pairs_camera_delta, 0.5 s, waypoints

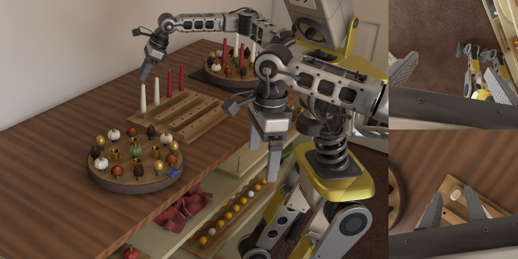R -186 -197 1855, -45 82 36, -18 -48 86, 36. L 139 60 1047, -3 87 49, -18 -49 86, 110. Base. Camera 914, 3 -87 -49

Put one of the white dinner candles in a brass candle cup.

R: position x=-1 y=+64 z=+32 rotation rx=+0.6 ry=+0.2 rz=-0.2 | L: position x=+0 y=+0 z=+0 | base forward=+0 left=+0 turn_left=+0.0
